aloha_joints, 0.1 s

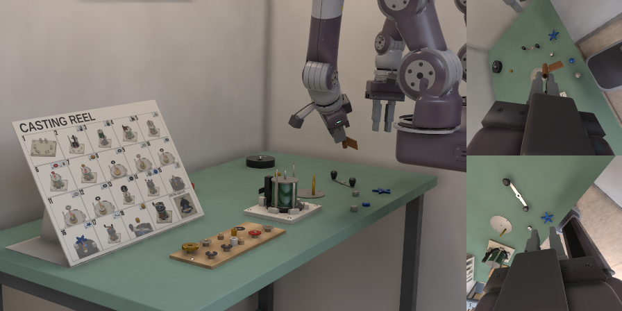R joints 12 9 24 126 15 22 23, 326 -223 1021, 0 10 -100, -75 -65 -7, 23. L joints 0 21 19 135 95 45 132, 331 31 1037, 12 -71 -70, -67 45 -58, 11. Torso joints 790. Base. Camera -420 1584 1348, 55 -81 -21, -83 -56 1
[0.001, 0.370, 0.329, 2.364, 1.667, 0.791, 2.305, 0.12, 0.209, 0.161, 0.412, 2.206, 0.256, 0.388, 0.405, 0.24, 0.790, 0.000, 0.000, 0.000]

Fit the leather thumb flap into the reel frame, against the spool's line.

[0.001, 0.370, 0.329, 2.365, 1.668, 0.790, 2.304, 0.09, 0.195, 0.171, 0.389, 2.217, 0.051, 0.367, 0.554, 0.24, 0.790, 0.000, 0.000, 0.000]
